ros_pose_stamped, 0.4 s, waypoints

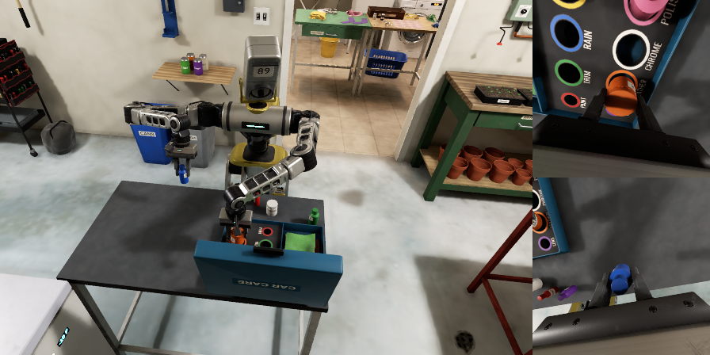R 316 -265 193, 26 0 -97, 2 -100 0, 33. L 507 -14 84, -10 0 -99, 0 -100 0, 50. Base. Camera 1285 140 1040, -76 -5 -65, -10 99 4
right_pose: {position: {x: 0.3164, y: -0.2653, z: 0.1932}, orientation: {x: 0.992, y: 0.010, z: 0.129, w: 0.000}}
right_gripper: {position: 0.0327}
left_pose: {position: {x: 0.5069, y: -0.0144, z: 0.0843}, orientation: {x: -0.999, y: 0.000, z: 0.051, w: 0.001}}
left_gripper: {position: 0.0495}
base: {forward: 0.0000, left: 0.0000, turn_left: 0.000}

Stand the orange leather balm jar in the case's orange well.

right_pose: {position: {x: 0.3165, y: -0.2650, z: 0.1937}, orientation: {x: 0.992, y: 0.010, z: 0.129, w: 0.000}}
right_gripper: {position: 0.0290}
left_pose: {position: {x: 0.5074, y: -0.0145, z: 0.0812}, orientation: {x: -0.999, y: 0.000, z: 0.051, w: 0.000}}
left_gripper: {position: 0.0457}
